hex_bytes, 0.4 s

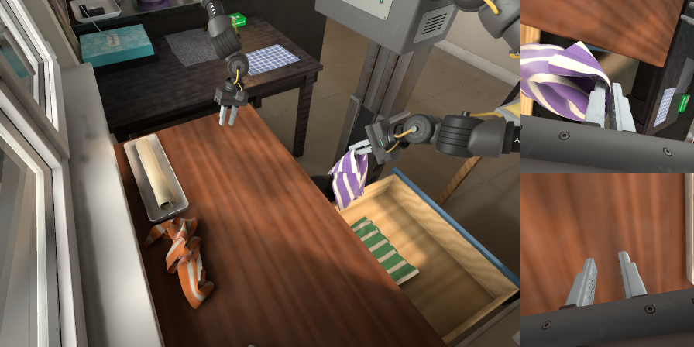R -133 694 854, -26 92 -30, -81 -38 -44, 29. L 277 612 618, -53 73 42, -35 -65 68, 7. Camera 1606, -1 76 65, 100 1 0

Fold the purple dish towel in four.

800800800800800800BB5800800800800800800F65
